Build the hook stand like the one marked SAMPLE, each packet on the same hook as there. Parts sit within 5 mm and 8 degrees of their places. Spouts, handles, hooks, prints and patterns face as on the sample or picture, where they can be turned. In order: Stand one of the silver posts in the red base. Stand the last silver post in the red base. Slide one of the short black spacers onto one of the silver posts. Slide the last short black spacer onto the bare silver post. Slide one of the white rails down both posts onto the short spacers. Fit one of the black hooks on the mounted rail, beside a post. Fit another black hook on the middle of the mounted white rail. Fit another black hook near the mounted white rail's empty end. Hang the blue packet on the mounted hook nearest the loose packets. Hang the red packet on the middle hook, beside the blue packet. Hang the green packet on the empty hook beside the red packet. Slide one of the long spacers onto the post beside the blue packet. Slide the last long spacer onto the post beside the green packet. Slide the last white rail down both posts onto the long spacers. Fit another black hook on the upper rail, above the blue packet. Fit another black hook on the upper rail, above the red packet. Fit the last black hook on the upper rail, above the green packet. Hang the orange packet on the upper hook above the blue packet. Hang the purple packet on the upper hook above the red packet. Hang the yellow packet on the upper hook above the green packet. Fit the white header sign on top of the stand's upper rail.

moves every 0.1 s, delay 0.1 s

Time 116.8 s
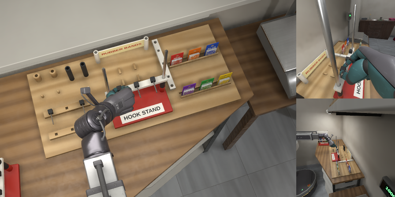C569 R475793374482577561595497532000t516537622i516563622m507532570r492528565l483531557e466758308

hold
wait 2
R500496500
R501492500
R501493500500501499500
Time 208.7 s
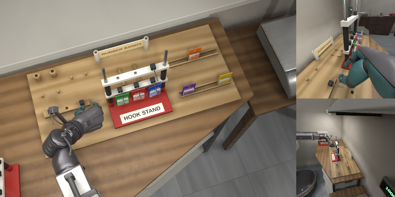C569 R448808364480576561595500532010t515527622i515568623m506536587r492531578l482532570e446767299

R482530514
R489524515
R494518514
R497515512
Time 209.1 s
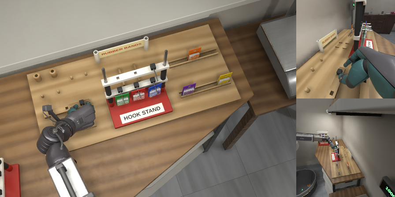C569 R440820370479576561595500532010t515527622i515568623m506536587r492531578l482532570e438778306

R498510508
hold
R501500501
hold
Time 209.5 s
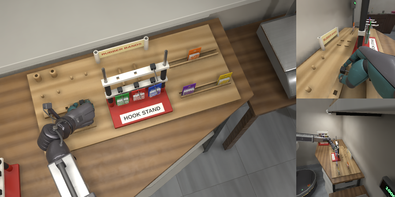C569 R439823372479576561595500532010t515527622i515568623m506536587r492531578l482532570e437782309

hold
R500500501
Rt500502500i500497500
Rt500505500i501494499
hold
Rt500505500
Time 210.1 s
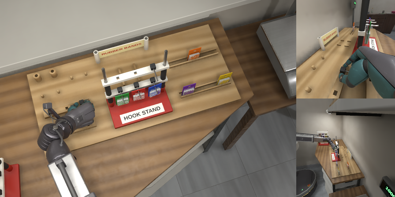C569 R439823372479576561595500532005t515530622i516564622m506536587r492531578l482532570e437782309

Rt500504500i500501500
Ri499502501
hold
hold
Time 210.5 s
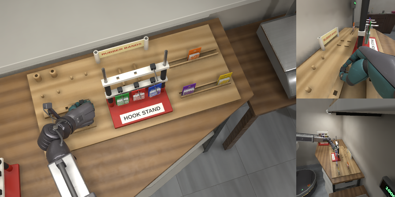C569 R439823372479576561595500532001t515534622i516564622m506536587r492531578l482532570e437782309

Rt500501500i500498500
Ri500499500
Rt501506498i501494499m500500499r500500499l501500499
Rt501510496i501490498m500499496r500499496l501499496
Rt501512495i502488497m500498496l502499496
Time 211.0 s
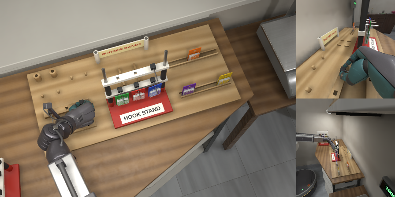C569 R439823372479576561595500532000t515535622i516563622m506536587r492531578l482532570e437782309

Rt501511496m500498496r500499496l502499496
Rt501512496i502488497m501498496r500499496l502499496
Rm501498496r500499496l501499496
Rm501499496r500499496l501499496
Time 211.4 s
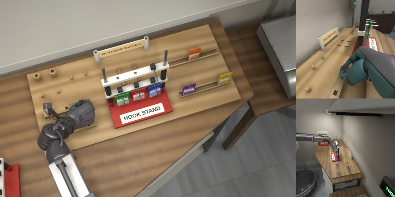C569 R439823372479576561595500532000t515536621i516562622m506534581r492530573l484531564e437782309

R500498501m500499496r500499496l501499496
R501491501m500499496r500499496
R501484501m500499496r500499496l500500498
R503476498m500499496r500499496
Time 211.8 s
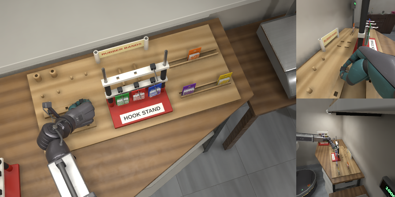C569 R440820373479576561595500532000t515536621i516562622m507532577r492528569l484530560e437781309

R506471494
R511463489m500500497r500500497l500501499
R517458485500501499500
R521457484
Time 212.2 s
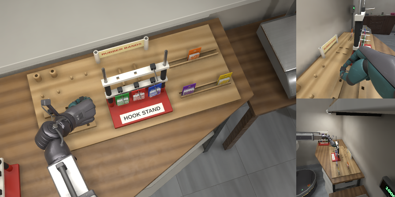C569 R443806369480577561595500532000t515536621i516562622m507532573r492528566l483530558e440770306

R523457485500500499500m500501498r500501498l500501499
R526458487500500499500
R528459489500501499500
R530460492m500500499r499500498
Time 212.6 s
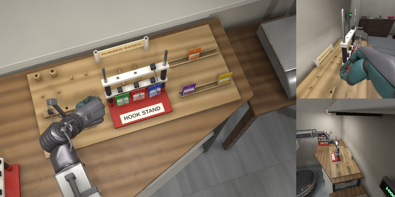C569 R454787362481577561595499531000t515536621i516562622m507533571r492529565l483531556e449754299

R532461496500500499500
R535461500500500498500
R536463504
R538467510
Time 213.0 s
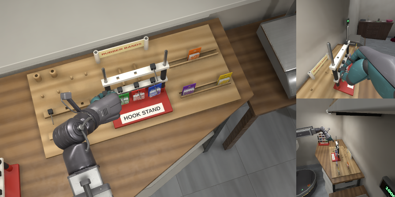C569 R468769360482578560595497531000t515536621i516562622m507533570r492528564l483531556e460740296

R539472516500500499500
R538480525
R533489531500500499500
R523502531
